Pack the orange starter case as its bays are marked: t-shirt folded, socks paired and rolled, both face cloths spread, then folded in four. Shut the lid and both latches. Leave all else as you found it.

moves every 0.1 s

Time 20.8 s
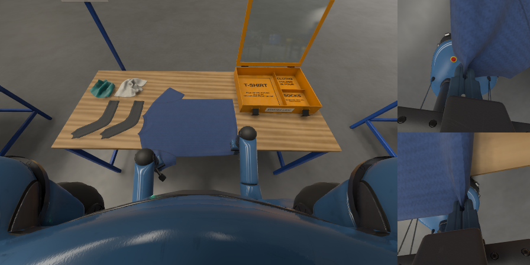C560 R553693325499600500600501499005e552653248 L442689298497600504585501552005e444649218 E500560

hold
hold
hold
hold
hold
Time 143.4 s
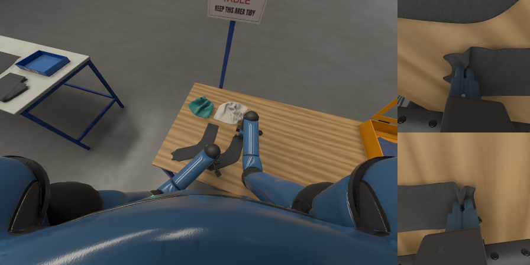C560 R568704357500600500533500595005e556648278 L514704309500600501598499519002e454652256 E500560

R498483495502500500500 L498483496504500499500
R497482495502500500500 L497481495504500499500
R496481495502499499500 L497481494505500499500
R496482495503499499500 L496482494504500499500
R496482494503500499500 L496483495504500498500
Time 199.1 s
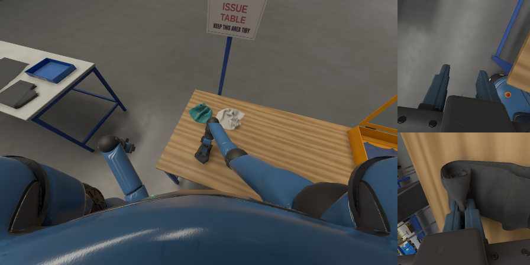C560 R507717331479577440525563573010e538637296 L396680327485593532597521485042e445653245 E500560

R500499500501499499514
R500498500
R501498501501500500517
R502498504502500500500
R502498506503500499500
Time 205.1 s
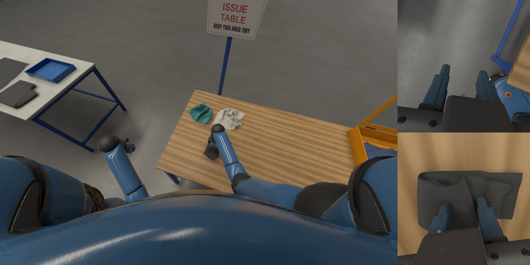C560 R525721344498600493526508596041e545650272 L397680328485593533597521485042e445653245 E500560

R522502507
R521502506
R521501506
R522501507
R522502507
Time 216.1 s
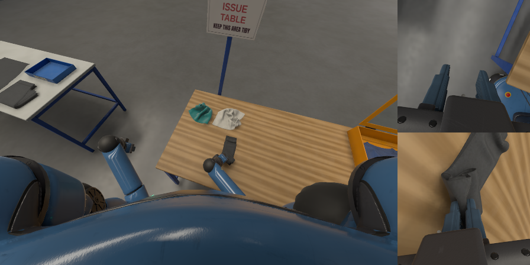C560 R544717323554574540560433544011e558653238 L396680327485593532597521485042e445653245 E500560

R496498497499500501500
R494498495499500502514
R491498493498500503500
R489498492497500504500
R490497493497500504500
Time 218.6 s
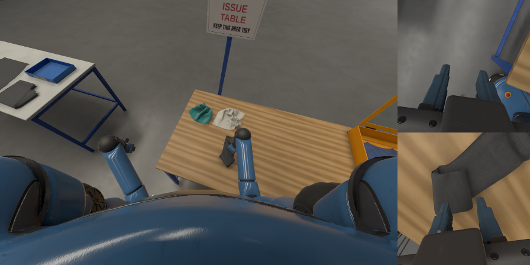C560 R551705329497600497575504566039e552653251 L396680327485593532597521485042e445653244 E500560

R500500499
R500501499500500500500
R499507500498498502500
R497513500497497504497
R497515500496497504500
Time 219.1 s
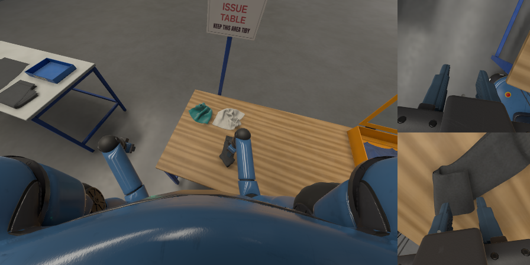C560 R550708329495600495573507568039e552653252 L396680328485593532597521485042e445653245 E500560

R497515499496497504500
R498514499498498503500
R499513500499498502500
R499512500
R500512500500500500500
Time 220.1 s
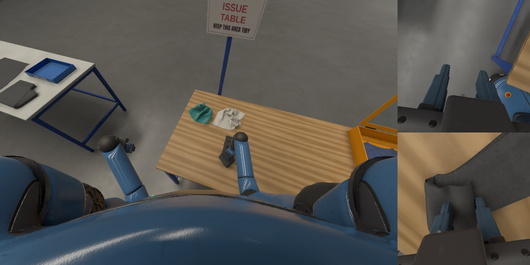C560 R549722329490599490570514570036e552653256 L396680327485593532597521485042e445653245 E500560

R499501498501500499500
hold
R498500498501500499484
R498500498501500498500
R498500498502500498492
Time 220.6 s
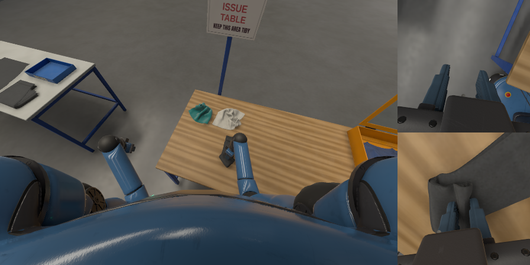C560 R549722328492599492570512570020e552653254 L396680328485593532597521485042e445653245 E500560

hold
R499501498501500499495
R499501498501500499500
R499501498501500499500
R498500498501500498500
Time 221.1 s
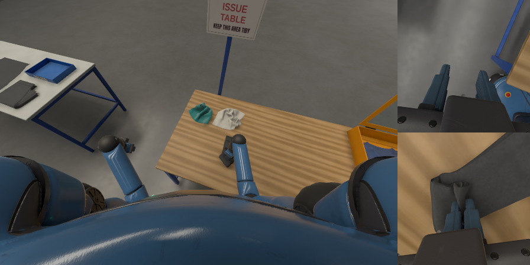C560 R548722327494600494571508570008e552653251 L396680328485593532597521485042e445653245 E500560

hold
hold
hold
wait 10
R499497499503500498500
R499493498505500495500
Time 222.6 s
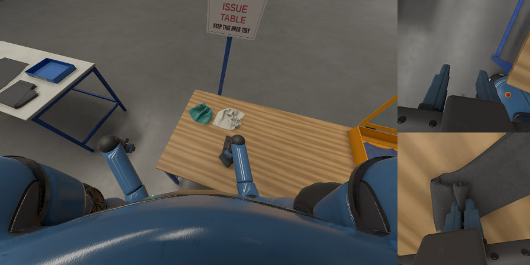C560 R547721327496600497571505571008e551653250 L396680327485593532597521485042e445653245 E500560

R498491497505500494500
R498490497505500495500
R497491497506500495500
R497492498506500495500
R496493497505501494500
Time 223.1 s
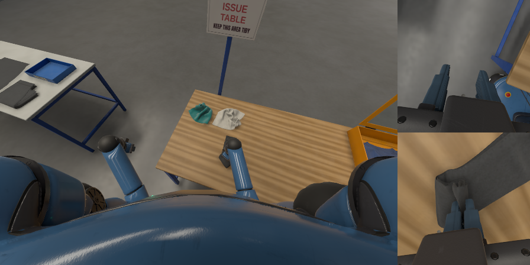C560 R546716326507600507570490570008e552653242 L396680328485593532597521485042e445653245 E500560

R495493497505503494500
R493493496506505494500
R491493496506507494500
R489493496505508494500
R488493496505509494500
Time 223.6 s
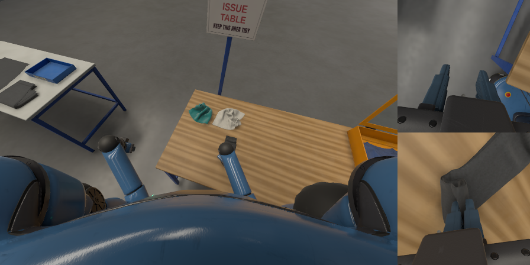C560 R542712324520597516575475561008e554653238 L396680328485593532597521485042e445653245 E500560

R488494496505511494500
R488496496505511494500
R488497496504510493500
R488498495504510493500
R488501495504510492500
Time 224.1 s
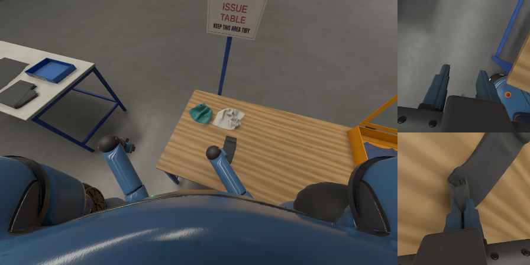C560 R535710321535592519581460542008e555653241 L396680327485593532597521485042e445653245 E500560

R487503495504509492500
R486506494503510491500
R486509493503511491500
R485511493503510491500
R486511493503510491500
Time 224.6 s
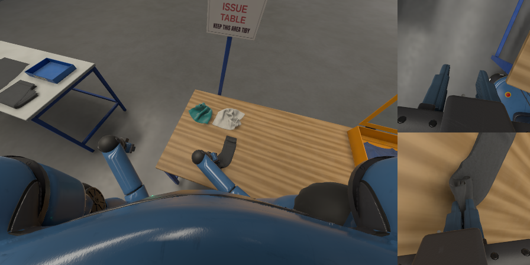C560 R527714318554583517579444524008e549653249 L396680327485593532597521485042e445653245 E500560

R487510494502509491500
R489509495501508492500
R492507496501506495500
R494505497501504497505
hold
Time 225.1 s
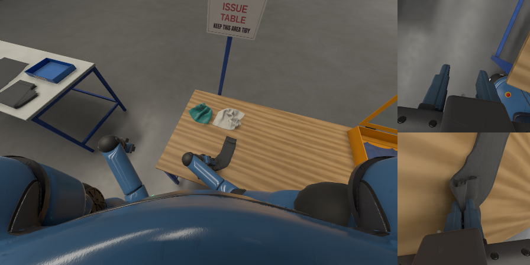C560 R522719315566574511573433511008e540652257 L397680327485593532597521485042e445653245 E500560

R499500500500500500514
R500499500
R499498500500500500503
R496498499499500501500
R492498499499500502500
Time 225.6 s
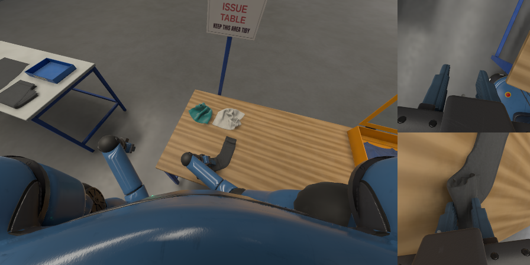C560 R521718315566574511573433511025e539652257 L396680328485593532597521485042e445653245 E500560

R489498498500500504500
R487498498499500505503
R489499498499500505500
R492498499499500506500
R497496499499500507500
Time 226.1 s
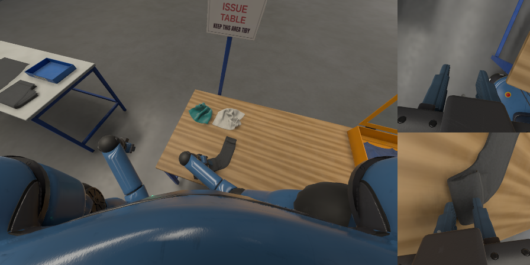C560 R516717314560579510578439512028e539652257 L396680327485593532597521485042e445653245 E500560

R500493500499500509505
R502489500498500510500
R504486500498500511500
R504486500498500512500
R504487501498500513503
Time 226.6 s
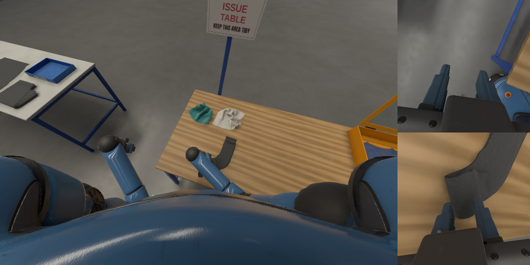C560 R516712314544590507588456514033e546653252 L396680327485593532597521485042e445653245 E500560

R505490501498500512500
R506493500498500511500
R506497501499500510500
R508499501499500510500
R510500502498500510500
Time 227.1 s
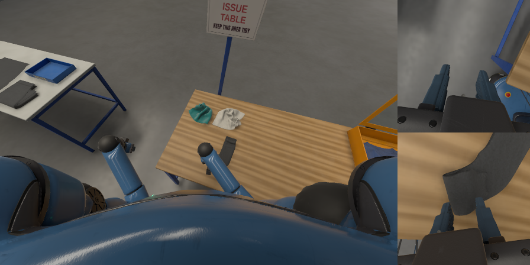C560 R519708315523597504596477515036e552653246 L396680327485593532597521485042e445653245 E500560

R512501501498500509500
R513502502499500508500
R514503502499500508500
R515503503499500509500
R515504502499500508500
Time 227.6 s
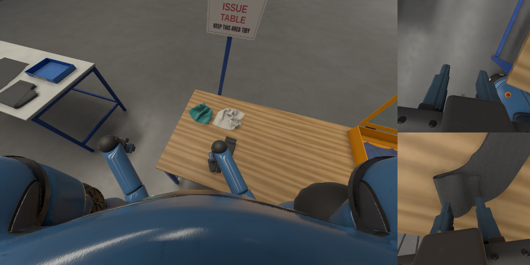C560 R526709316506600501599494516036e554653241 L396680327485593532597521485042e445653245 E500560

R509503501
R503501500500500501500
hold
hold
R496506499499500502504
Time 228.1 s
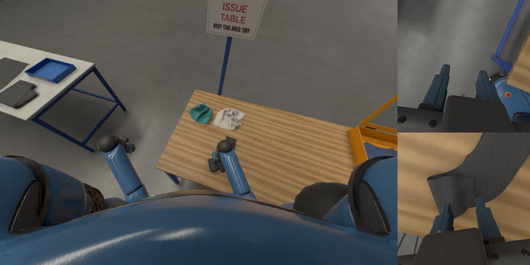C560 R529710316500600500599500516036e554653240 L396680327485593532597521485042e445653245 E500560

R493513498499500504506
R493515499499500504500
R495513499499500503500
R498511499500500502500
R499510499
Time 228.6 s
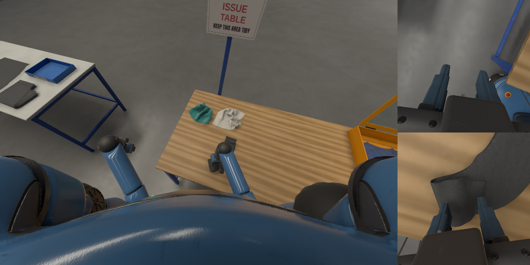C560 R526717316494600499599506516042e553653240 L396680327485593532597521485042e445653245 E500560

R500509500
R500509500
R500508500
R500507500
R500505500
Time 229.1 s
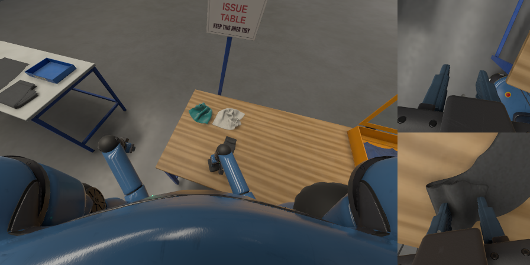C560 R526722316494600499599506516042e553653240 L396680327485593532597521485042e445653245 E500560

R500503500
hold
hold
R500501500500500500497
hold
hold
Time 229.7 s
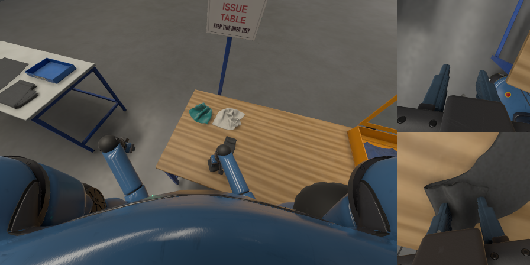C560 R526723316494600499599507516039e553653241 L396680328485593532597521485042e445653245 E500560

hold
R500500500500500500492
hold
hold
hold
R501501500500500500494
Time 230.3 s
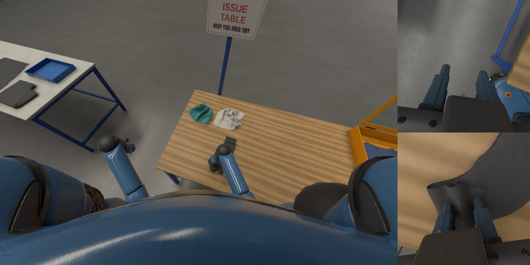C560 R526723316493600499599507516031e553653241 L396680328485593532597521485042e445653245 E500560

hold
hold
R500500499500500500495
hold
hold
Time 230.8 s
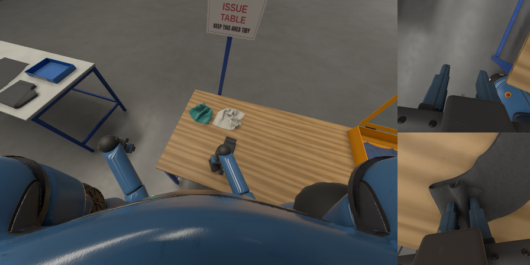C560 R526723316493600499599507516021e553653240 L396680328485593532597521485042e445653245 E500560

R500501500500500500496
hold
hold
R500500500500500500495
hold
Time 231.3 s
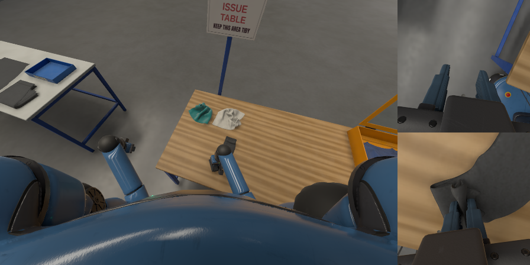C560 R526723316493600499599507516013e553653240 L396680328485593532597521485042e445653245 E500560

R501500500500500500496
hold
R500501500
R500501500500500499497
hold
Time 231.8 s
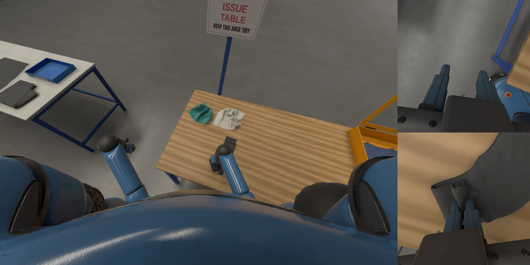C560 R526723316494600499599506516008e553653240 L396680328485593532597521485042e445653245 E500560

R500500500
hold
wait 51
R499495500500500498500
R499489500500500496500
R498487500501500495500
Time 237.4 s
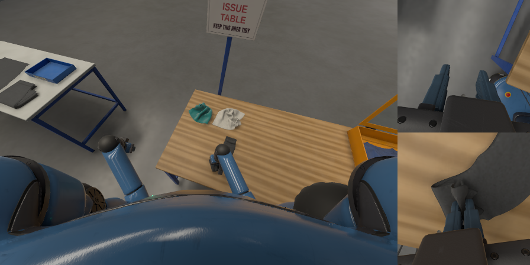C560 R526721316497600499599503516008e553653241 L396680327485593532597521485042e445653245 E500560

R496488500501500495500
R495489499501500494500
R495489499501500494500
R493491498501500494500
R491492498501500493500
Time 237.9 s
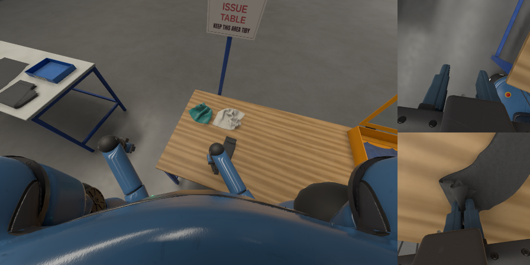C560 R523715315508600501598492516008e554653242 L396680327485593532597521485042e445653245 E500560

R489492499501500493500
R487492498500500493500
R485494497500500492500
R485495498501500492500
R490497499
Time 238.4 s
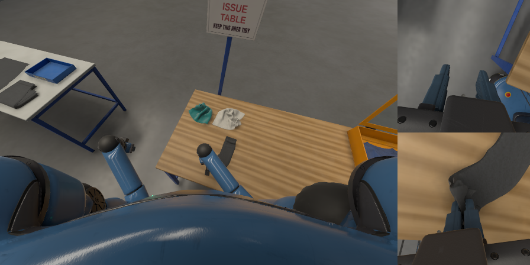C560 R516711314522597503596477516008e550653248 L396680327485593532597521485042e445653245 E500560

hold
R500499500500500500500
hold
hold
hold
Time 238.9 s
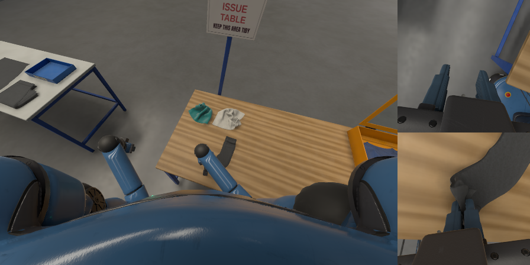C560 R515711314523597503596476515008e550653249 L396680328485593532597521485042e445653245 E500560

R498501499499500506500
R496502498499499512500
R497502499498499514500
R498502499498499514500
R497502499498498515500
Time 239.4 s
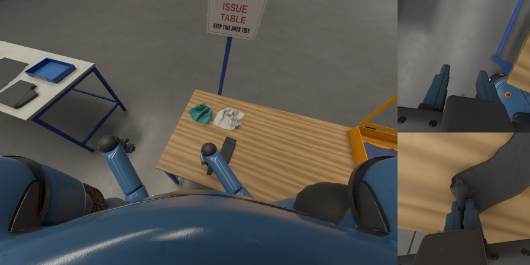C560 R514711314507600501598493517008e553653245 L396680328485593532597521485042e445653245 E500560

R498503499498498515500
R498503500497498514500
R499502500497498514500
R500502499497498515500
R501502499497498515500
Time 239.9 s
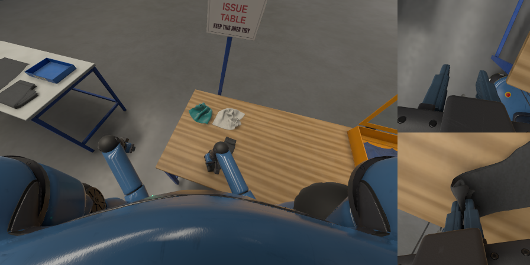C560 R513713313479598496596521520008e554653241 L397680327485593532597521485042e445653245 E500560

R501502500497497514500
R501503501497496514500
R501503501496496514500
R502503500496497514500
R503502500496496514500
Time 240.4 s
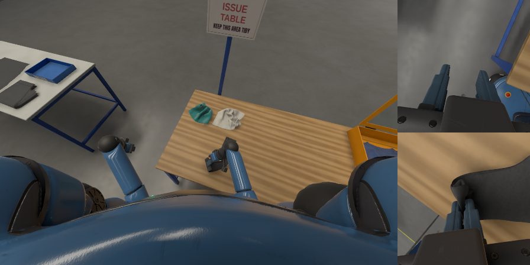C560 R514715313452586487583550524008e552653243 L396680327485593532597521485042e445653245 E500560

R503502501496496513500
R502501501497498508500
R501500500499499503500
hold
hold
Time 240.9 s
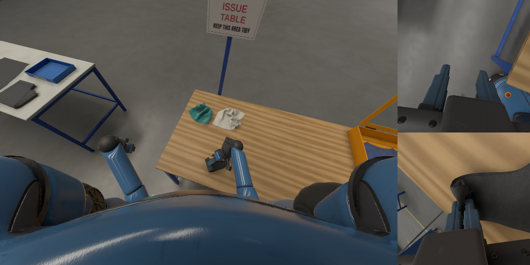C560 R515715314441579481575562525008e552653246 L396680327485593532597521485042e445653245 E500560

hold
hold
hold
hold
R499501500498500506500
R498502499496500511500
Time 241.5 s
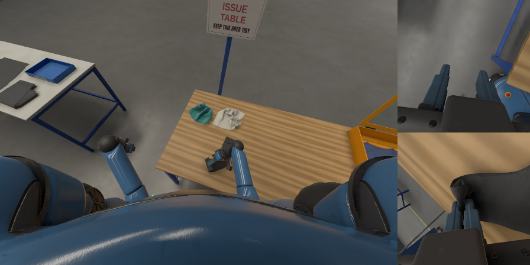C560 R514715314437575480571566523008e552653247 L396680328485593532597521485042e445653245 E500560

R498503499496500512500
R498503500497500511500
R499504500497500509500
R500504499497500507500
R500503500498500506500
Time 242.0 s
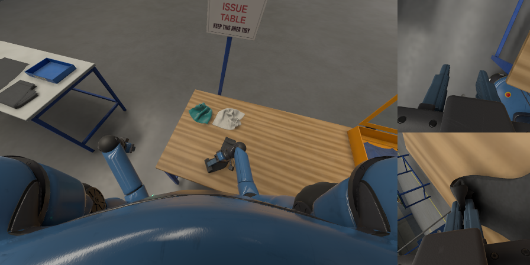C560 R514717313426562476559578519008e552653253 L396680327485593532597521485042e445653245 E500560

R500503500498500506500
R501504500499500505500
R501504500499500504500
R501504500499499503500
R502502501
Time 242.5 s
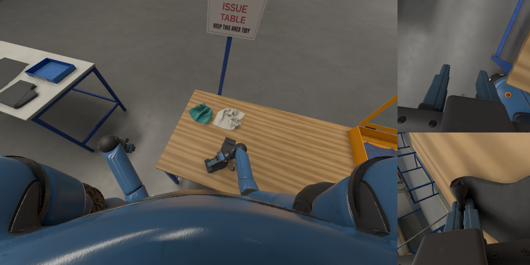C560 R514720313421555474552584518008e553653257 L396680327485593532597521485042e445653245 E500560

R503501501499498500500
R504501501499498500500
R506501502500498500500
R507501502500498500500
R507501502500497500500
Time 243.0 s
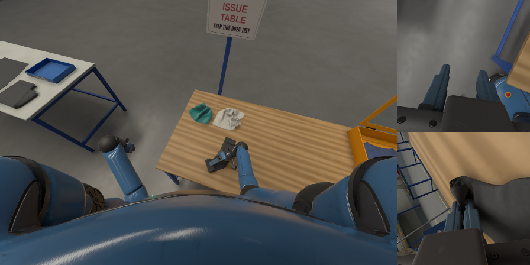C560 R517720314422555470551584519008e554652261 L396680327485593532597521485042e445653245 E500560

R507500502500497500500
R507500502500498500500
R507500502501498499500
R507500501501497499500
R507500502500497499500
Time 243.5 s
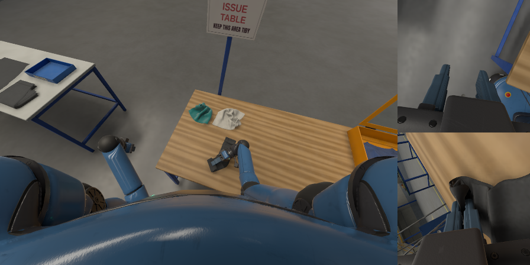C560 R521720315424556467551583522008e554652264 L396680328485593532597521485042e445653245 E500560

R507500502500498498500
R506499502501498498500
R504499501
hold
R500500500
hold
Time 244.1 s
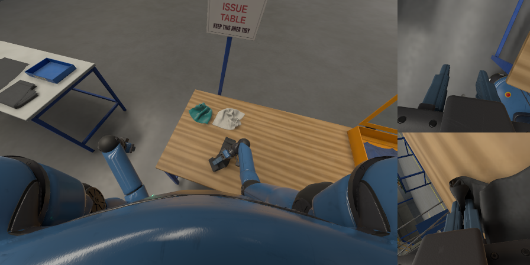C560 R523720316426557466552582524008e555651266 L396680327485593532597521485042e445653245 E500560

R500500500500500500504
R500500500501500499500
R500499501502500497511
R500498501502500497500
R500498501501500497500
R502497501501500497500
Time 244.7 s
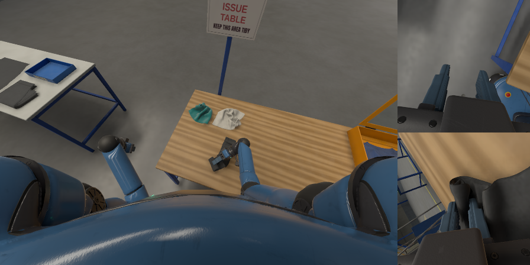C560 R523720317428561467556579526019e554652264 L396680328485593532597521485042e445653245 E500560

R505496502502500496500
R508495503502500496500
R509493504502500496504
R508493504502500496500
R506493502502500495506
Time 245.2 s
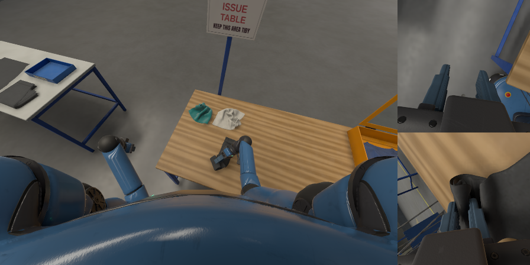C560 R527717318433568469561574529019e554652261 L396680327485593532597521485042e445653245 E500560

R503493501503500493500
R500493500504500492509
R499493499505500490500
R499493499505501488503
R498493499506501486500
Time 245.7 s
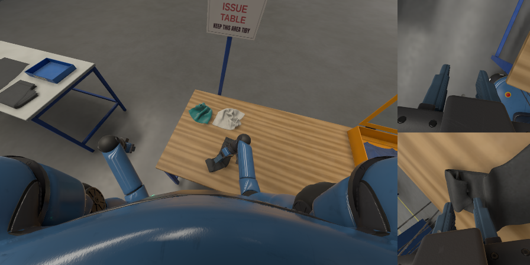C560 R528713318444579475572561533031e552653254 L396680327485593532597521485042e445653245 E500560

R497493499507501484504
R497494498507501484500
R497495498507501484500
R497497499507501484500
R497498498507501484503
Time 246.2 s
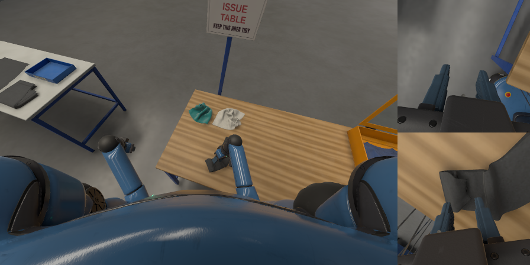C560 R526710318470595487587532538035e552653245 L396680328485593532597521485042e445653245 E500560

R497499499507501484500
R496500498506501485500
R495501498506501485500
R494502498506501485500
R494503497507501485500
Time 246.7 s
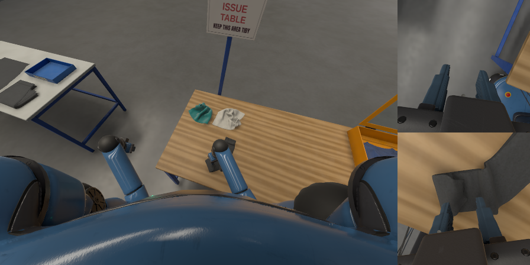C560 R524710317500600500593500538038e553653243 L396680327485593532597521485042e445653245 E500560

R493504497507501484503
R493505497506501484500
R493505498505501485500
R495504498503501491500
hold
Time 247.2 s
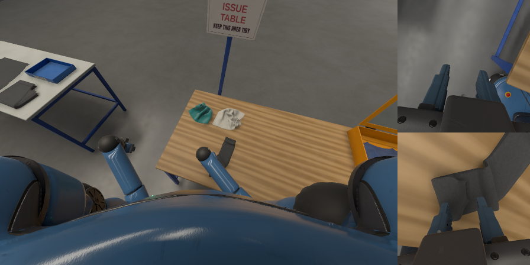C560 R520713315529595511589469534041e552653246 L397680327485593532597521485042e445653245 E500560

R500500500500500500500
hold
hold
hold
hold
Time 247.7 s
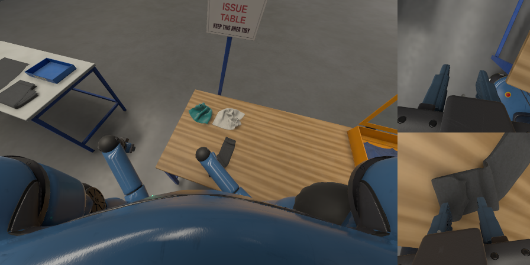C560 R520713315529595511589469534041e552653246 L396680327485593532597521485042e445653245 E500560

R494503497501500498497
R488506494502500496495
R487507493502500496500
R489507494502500496500
R492506495502500496500
